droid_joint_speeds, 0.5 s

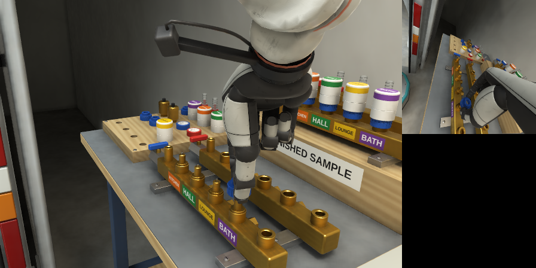R joints 54 28 76 3 105 -141, 494 -374 970, 0 1 -100, 66 75 0, 16, tips 22 40 176, 22 91 177, 10 64 89, -14 61 80, -31 59 72. Torso joints 403. Base. Camera 153 -672 1202, 62 70 -34, 75 -66 2

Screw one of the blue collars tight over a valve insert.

[0.00, 0.02, 0.08, 0.05, -0.11, -0.01, 1.00, 0.000, 0.000, 0.000, 0.000, 0.000, 0.000, 0.000, 0.000, 0.000, 0.000, 0.000, 0.000, 0.000, 0.000, 0.000, 0.000, 0.000, 0.000, 0.000]
